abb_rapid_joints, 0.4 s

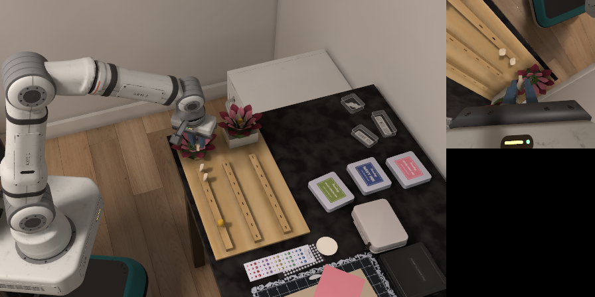R joints -27 10 111 10 53 -54, 464 238 116, 3 18 -98, -96 26 1, 16. Torso joints 290. Base. Camera 642 -741 1258, -7 64 -76, 100 9 -2
MoveAbsJ [-26.7,10.2,111.3,10.3,52.5,-53.7], vmax, fine, tool0;
g_MoveTo 16.1;
Set_torso [289.9];
Set_base [0.0,0.0,0.0];

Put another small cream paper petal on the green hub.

MoveAbsJ [-31.5,15.2,108.8,16.6,54.1,-83.0], vmax, fine, tool0;
g_MoveTo 13.3;
Set_base [-0.2,0.1,0.0];
